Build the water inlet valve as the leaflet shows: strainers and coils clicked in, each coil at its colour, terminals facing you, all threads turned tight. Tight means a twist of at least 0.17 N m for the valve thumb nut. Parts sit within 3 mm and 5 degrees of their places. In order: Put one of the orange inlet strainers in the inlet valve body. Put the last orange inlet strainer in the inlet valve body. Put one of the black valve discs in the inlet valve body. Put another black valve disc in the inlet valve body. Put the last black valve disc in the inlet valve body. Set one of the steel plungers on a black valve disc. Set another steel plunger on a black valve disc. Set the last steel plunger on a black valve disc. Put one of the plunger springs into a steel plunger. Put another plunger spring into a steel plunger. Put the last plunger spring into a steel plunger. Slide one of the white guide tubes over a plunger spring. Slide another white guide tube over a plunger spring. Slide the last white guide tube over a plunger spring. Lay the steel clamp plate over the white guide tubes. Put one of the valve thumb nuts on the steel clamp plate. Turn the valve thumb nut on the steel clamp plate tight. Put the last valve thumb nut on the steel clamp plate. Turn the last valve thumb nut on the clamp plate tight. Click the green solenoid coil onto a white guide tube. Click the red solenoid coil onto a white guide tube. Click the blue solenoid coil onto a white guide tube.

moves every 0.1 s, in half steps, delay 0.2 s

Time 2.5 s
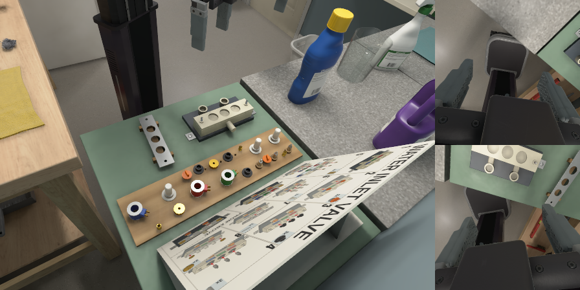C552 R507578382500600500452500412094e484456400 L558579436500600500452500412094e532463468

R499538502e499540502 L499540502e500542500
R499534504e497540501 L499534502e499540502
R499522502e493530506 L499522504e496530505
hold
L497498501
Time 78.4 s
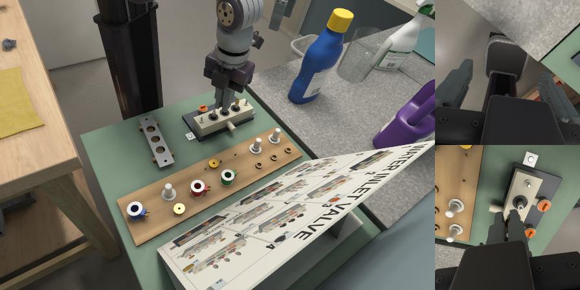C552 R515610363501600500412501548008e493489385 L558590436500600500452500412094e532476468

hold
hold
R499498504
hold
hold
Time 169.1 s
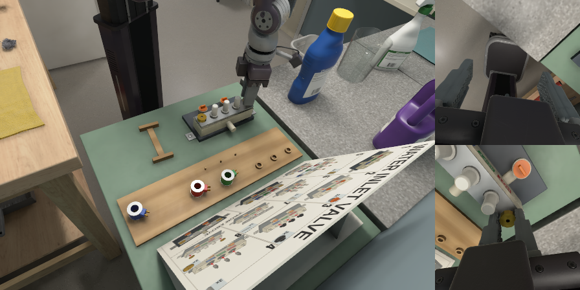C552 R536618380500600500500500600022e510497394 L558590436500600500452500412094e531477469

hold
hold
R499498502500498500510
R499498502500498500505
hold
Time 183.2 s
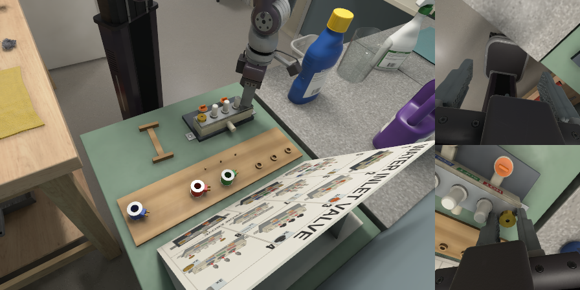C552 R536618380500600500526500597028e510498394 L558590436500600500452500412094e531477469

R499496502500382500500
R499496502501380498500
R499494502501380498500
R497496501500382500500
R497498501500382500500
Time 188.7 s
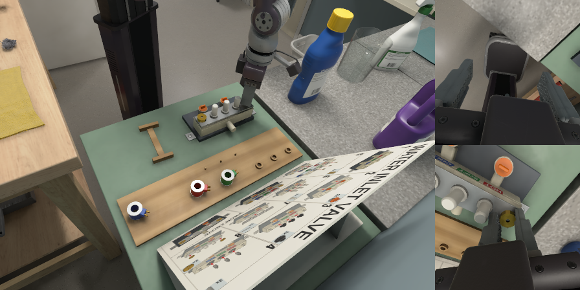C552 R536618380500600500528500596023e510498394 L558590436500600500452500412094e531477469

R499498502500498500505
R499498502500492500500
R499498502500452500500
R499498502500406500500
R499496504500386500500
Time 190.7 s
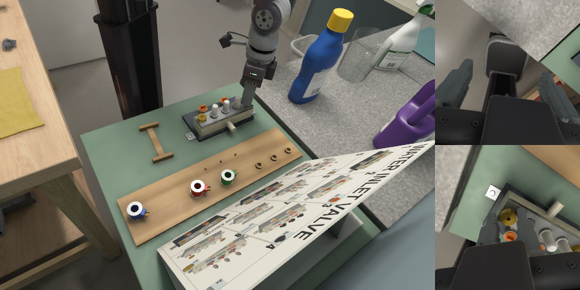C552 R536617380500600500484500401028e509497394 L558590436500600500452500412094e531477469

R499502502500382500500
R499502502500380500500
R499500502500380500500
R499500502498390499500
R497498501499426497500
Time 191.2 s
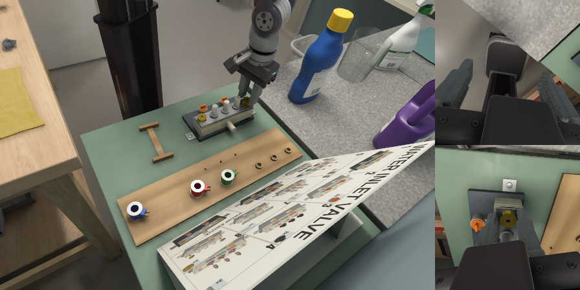C552 R536618380500600501582501442028e510498394 L558590436500600500452500412094e531477469

R497498501501464498472
hold
hold
hold
R497498501499508502500
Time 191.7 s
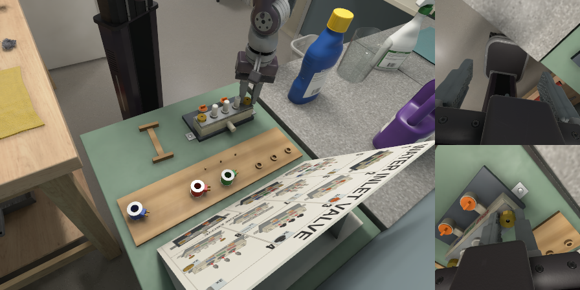C552 R536618380500600500600500497023e510498394 L558590436500600500452500412094e531477469

R497498501499548502500
R497498501500592500500
R497498501500612500500
R497498501500616500500
R497498501499616502500
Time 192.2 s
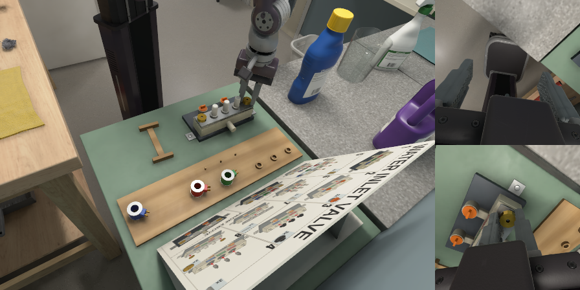C552 R536618380500600500593500462023e509498394 L559590436500600500452500412094e531477469

R497498501499616502500
R497498501500616500500
R497498501500616500500
R497498503500616500500
R497498503500616500500
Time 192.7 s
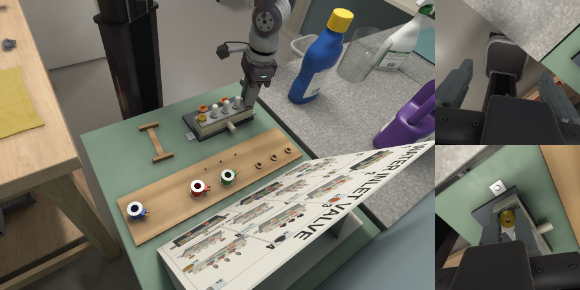C552 R536618380500600500509500400023e510498394 L559590436500600500452500412094e531477469

R497498503500616500500
R497498503500616500500
R497498503500616500500
R499498504500616500500
R499498504502616501500
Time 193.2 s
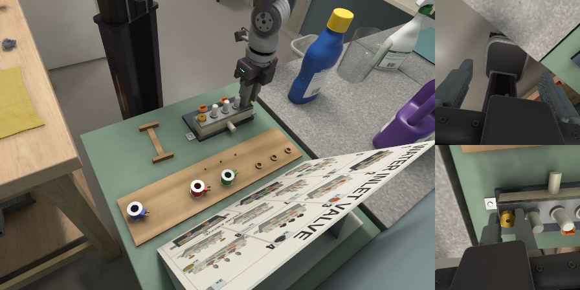C552 R536618380500600500416500446022e509498394 L558590436500600500452500412094e531477469

R499498504502614501500
R499498504500616500500
R499498504499616502500
R499498504500616500500
R499498504500616500500
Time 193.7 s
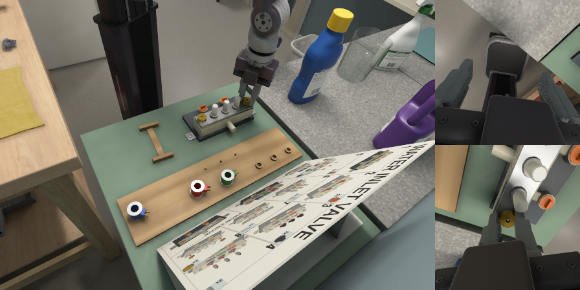C552 R536618380500600500413500549023e509498394 L558590436500600500452500412094e531477469

R499498502500616500500
R497498501500610500500
R497498501500570500500
hold
R499498502500504500500
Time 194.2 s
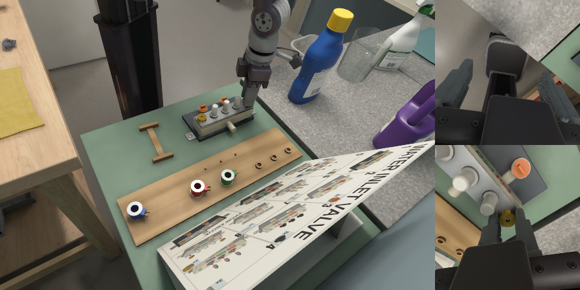C552 R536618380500600500501500600024e509498394 L558590436500600500452500412094e531477469

hold
hold
R499498502500524500500
R499498502500544500500
R499498502498534499500
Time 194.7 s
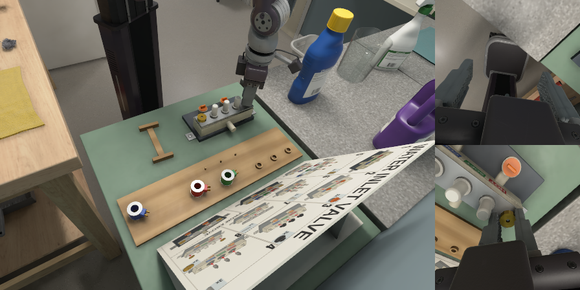C552 R536618380500600501512499599022e509498394 L558590436500600500452500412094e531477469

hold
R499498502500504500500
hold
hold
R499498502500500500510
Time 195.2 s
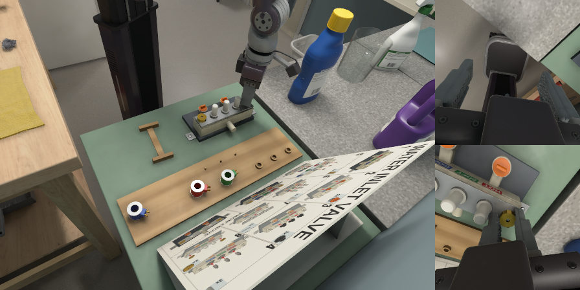C552 R536618380500600500533500595023e509498394 L558590436500600500452500412094e531477469

R499498502500500500505
hold
hold
R497494501
R497472501
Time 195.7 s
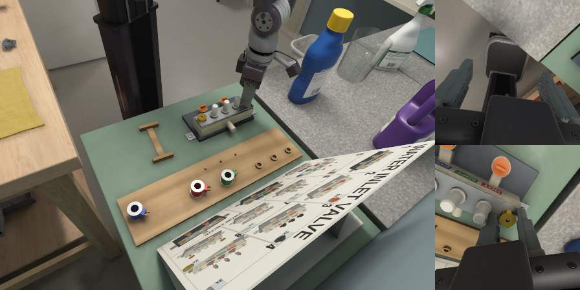C552 R536618380500600500533500594028e509498394 L558590436500600500452500412094e531477469

R497446497500498500511
R493440474500482500500
R487448450500462500500
R483472436499438502500
R484494430499422502500
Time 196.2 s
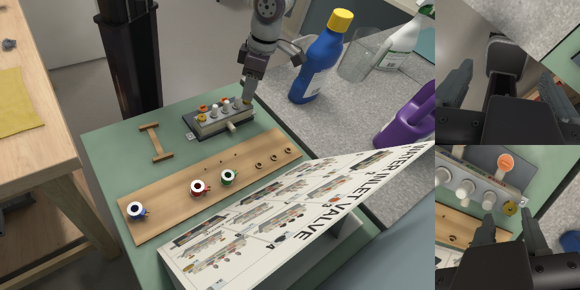C552 R535609377501600500528500596039e506491395 L558590436500600500452500412094e531477469

R484504430500416500500
R484504430500416500500
R481504431500416500500
R481502431500414500500
R484502430498414499500
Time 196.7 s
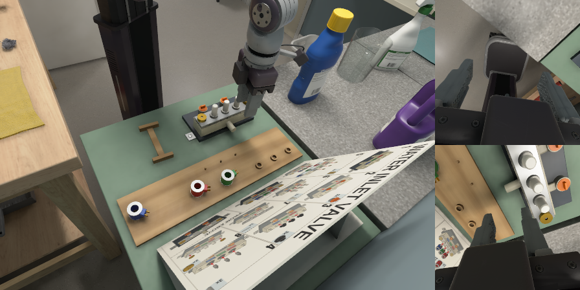C552 R531607358500600501460500592039e500492385 L558590436500600500452500412094e531477469

R484504430498416499500
R484504430498416499500
R484504430498414499500
R483504432498414499500
R484508434498420499500
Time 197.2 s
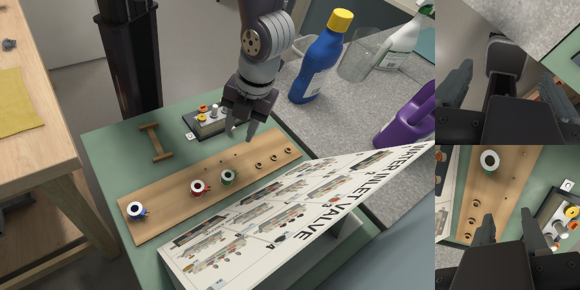C552 R527608339500600501406500535039e496499374 L558590436500600500452500412094e531477469

R487522450498438499500
R492534469498458499500
R497524486497478501500
hold
hold
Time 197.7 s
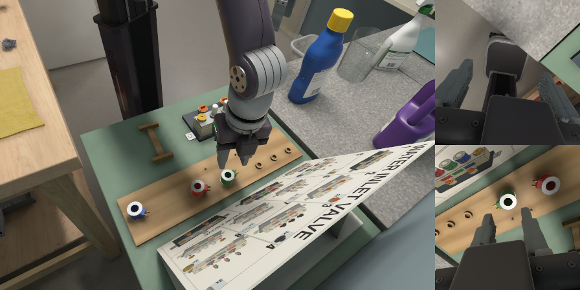C552 R523614323500600501404501472039e494509365 L558590435501600500452500412094e531477469

R499498504
R499502502
R499518502500498500500
R501536503500496500500
R501540503
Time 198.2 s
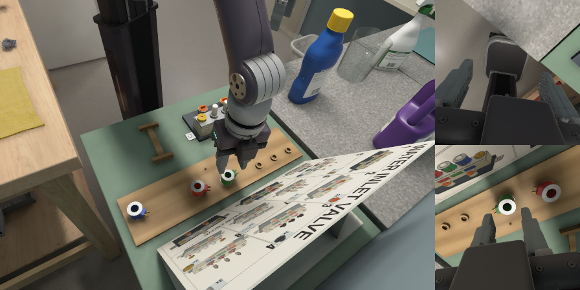C552 R523615323500600500405500469039e494510365 L558590436500600500452500412094e531477469

R499532502
R499520502
R499512504
R499506504
R499504504500500500461
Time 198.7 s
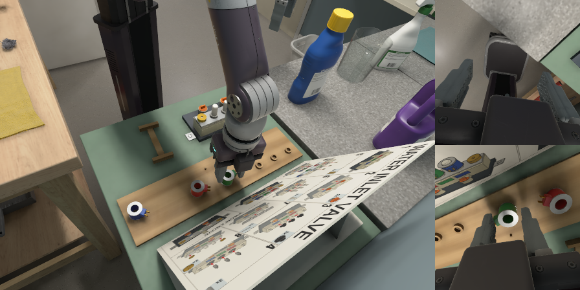C552 R523624323500600500405500468039e495518364 L558590435500600500452500412094e531477469

hold
hold
R499498502
R499494502
R499470502
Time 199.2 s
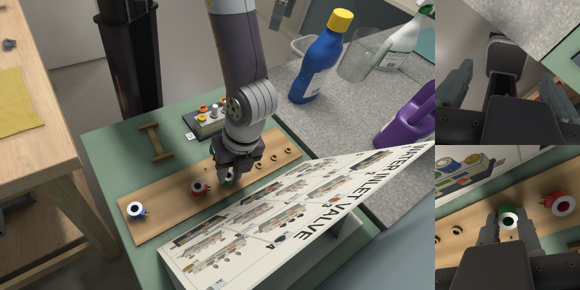C552 R523625323500600500405500468028e495519363 L558590436500600500452500412094e531477469

R499444504
R499418508500496500500
R499406519500486500500
R498420544500462500500
R496444569502436501500
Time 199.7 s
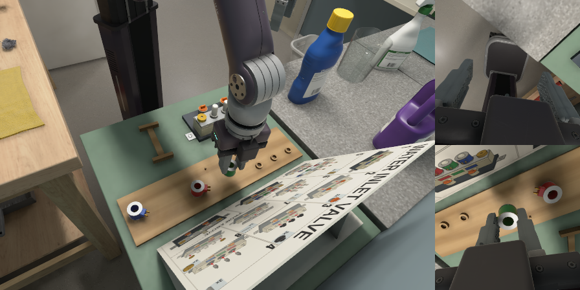C552 R523613323500600500406500465028e494510365 L558590435500600500452500412094e531477469

R496470584502422501500
R496486590502418501500
R495494592502416501500
R495496592502416501500
R495496594502416501500
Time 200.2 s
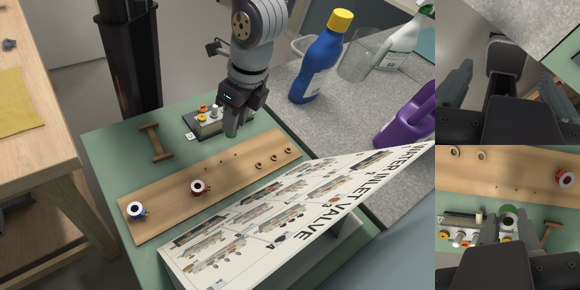C552 R522603343500600499445500417028e493493376 L558590436500600500452500412094e531477469

R495494592502416501500
R496496586502420501500
R495500577502430501500
R496510550500456500500
R499516521500480500500
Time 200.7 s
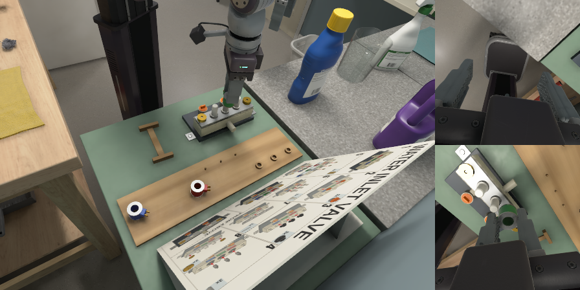C552 R522602366500600500517500401028e495485388 L558590436500600500452500412094e531477469

R500512506e514506492 Le499500502
hold
hold
hold
hold
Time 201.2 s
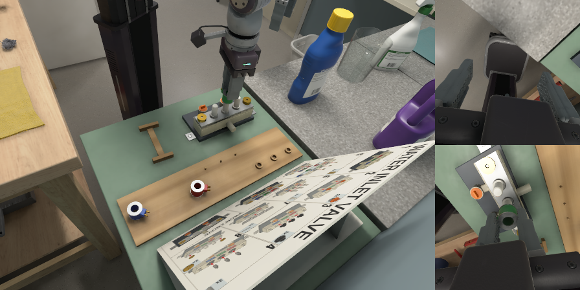C552 R522605370500600500531500405028e497485390 L558590435500600500452500412094e531477469

hold
R497500501
R497504501
R499510502
R499514502
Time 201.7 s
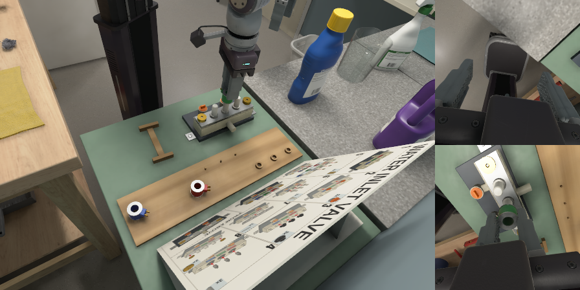C552 R521605370500600500531500405028e497485390 L558590436500600500452500412094e531477469

R499522502
R497530501
R497528501
R499520502
R499514502
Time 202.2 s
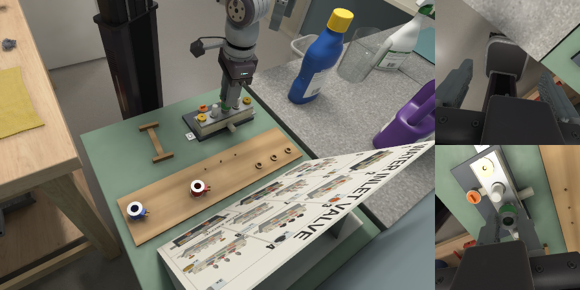C552 R521611370500600500531500405028e499489388 L558590436500600500452500412094e531477469

R499514502
R497516501
R499512502
R499504502
R499496502
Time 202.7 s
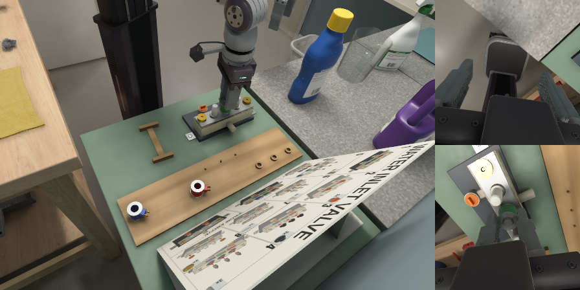C552 R521613370500600500531500405028e501492387 L558590436501600499452500412094e531477469

R499494502
hold
hold
hold
R499494502501500498510
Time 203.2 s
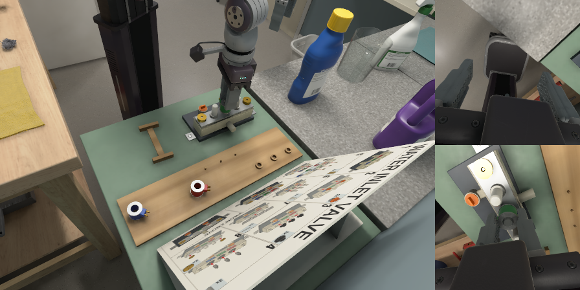C552 R521613370500600500531500405028e500491387 L558590436500600500452500412094e531477469

R499494502501500498508
R499494502500500500500
R497498503
R497494501500500500503
R495474490500504500500
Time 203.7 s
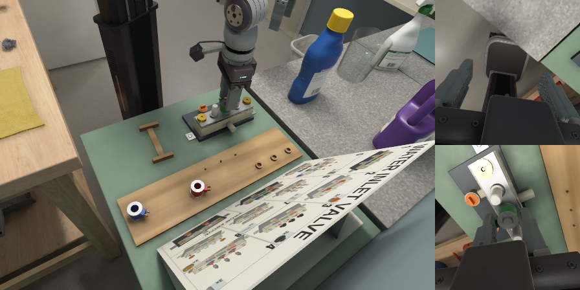C552 R522613370500600500531500405036e500491387 L558590436500600500452500412094e531477469

R491454473500514500500
R484464451500544500500
R478488434499572502500
R479500426499586502500
R479504426500588500500
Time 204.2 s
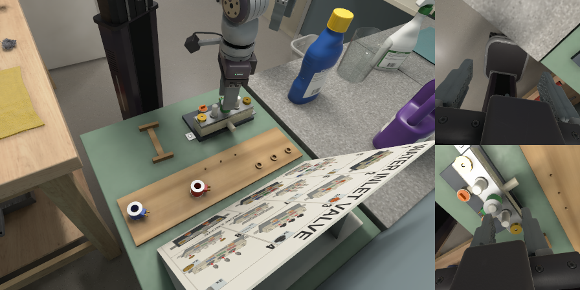C552 R519606362500600500509500400039e496487386 L558590436500600499452500412094e531477469

R478504428500588500500
R477504430497588501500
R478504428497588501500
R478504428497588501500
R478504428497588501500
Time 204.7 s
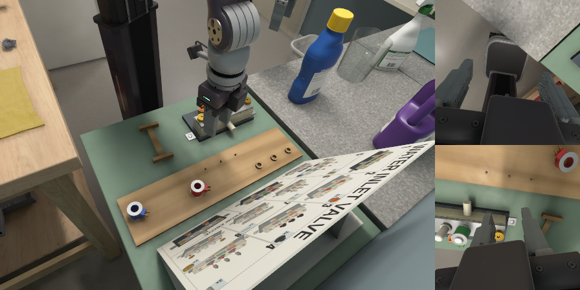C552 R513607341500600501432500426039e490492375 L558590436500600500452500412094e531477469

R480504428498588499500
R480504428498588499500
R478508432499584502500
R484524447499566502500
R490536464498544499500
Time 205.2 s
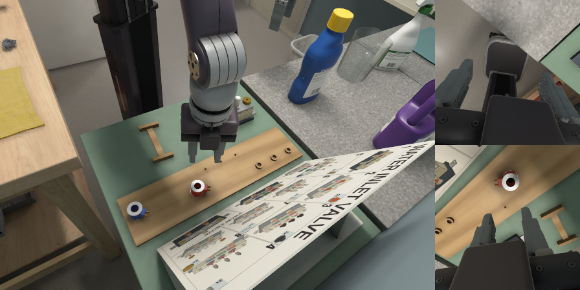C552 R507609321500600501400500500039e485500365 L558590436500600500452500412094e531477469

R496526483496522499500
hold
R500498504498500499500
hold
R499500504
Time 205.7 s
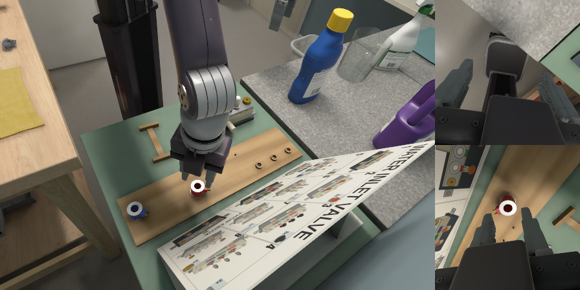C552 R506615314500600500404500529039e484509359 L558590435500600500452500412094e531477469

R499518502500498500500
R501536503
R501540503
R499532504
R499520504
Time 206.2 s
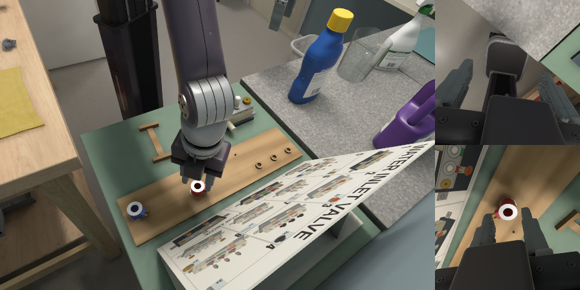C552 R506620314500600501404500528039e484512359 L558590436500600500452500412094e531477469

R499512504
R499506502
R499502502500498500461
R499500502
hold
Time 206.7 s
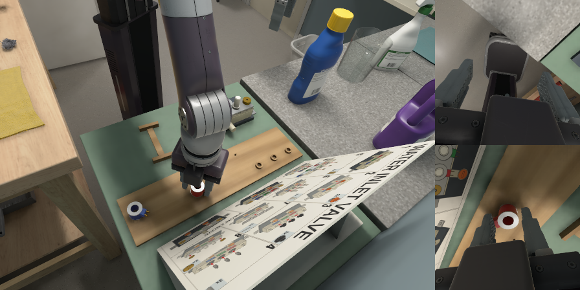C552 R506625314500600500404500528038e485517358 L558590436500600500452500412094e531477469

hold
R499494502
R499468502
R500436504
R503408514500492500500
R507400528500476500500
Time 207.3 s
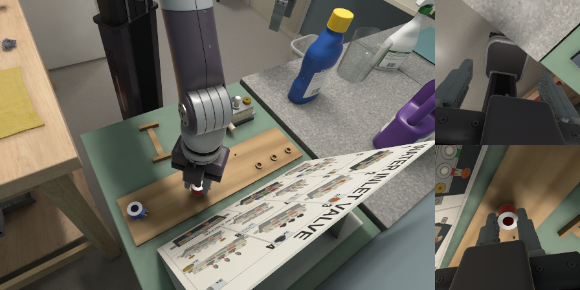C552 R506621314500600500404500527028e484515358 L558590435500600500452500412094e531477469

R518422554500448500500
R529454577502424501500
R533480589502412501500
R533492594502408501500
R533494594502406501500
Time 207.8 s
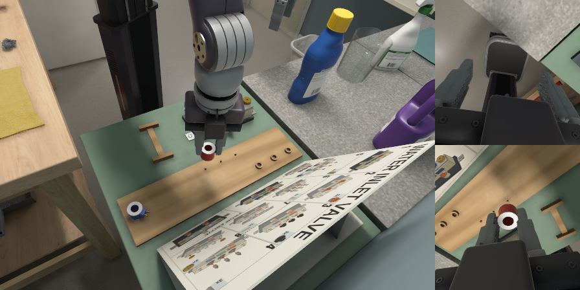C552 R511603327500600500401500484028e485496367 L558590436500600500452500412094e531477469

R531494593500406500500
R531494593500408500500
R533494594502408501500
R533496594502406501500
R533496594503406499500
